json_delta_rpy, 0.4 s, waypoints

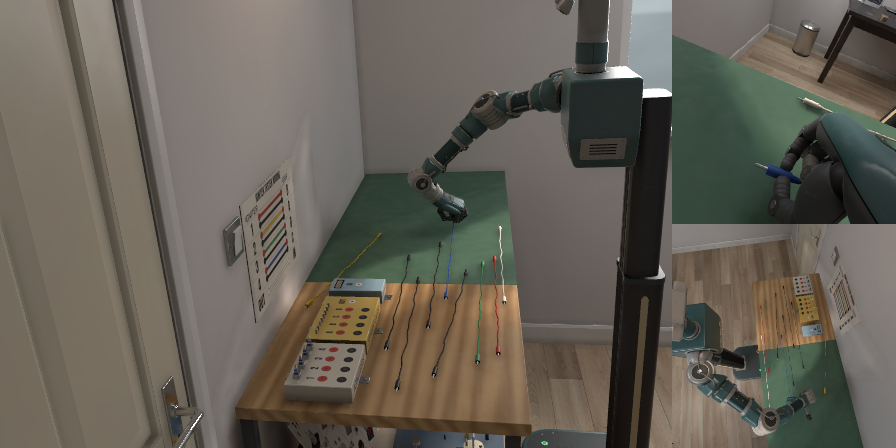R 418 -447 26, 0 -34 -94, -100 0 0, 0, tips 18 35 106, 19 56 108, 6 45 63, -11 43 56, -22 41 51. Base. Camera 298 1756 851, 22 -91 -34, -97 -21 -8

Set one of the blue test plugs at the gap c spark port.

{"arm": {"position": {"x": 0.0, "y": 0.0, "z": 64.0}, "rotation": {"roll": 0.0, "pitch": 0.1, "yaw": -0.1}, "grip": 0.01, "thumb": {"thumb_x": 0.1, "thumb_y": 3.3, "thumb_z": -1.0}, "index": {"index_x": 0.5, "index_y": -3.1, "index_z": -2.0}, "middle": {"middle_x": 0.0, "middle_y": 0.0, "middle_z": 2.1}, "ring": {"ring_x": 0.0, "ring_y": 0.0, "ring_z": 1.0}, "little": {"little_x": 0.9, "little_y": 0.0, "little_z": 0.9}}, "base": {"forward": -0.5, "left": -0.4, "turn_left": 0.0}}
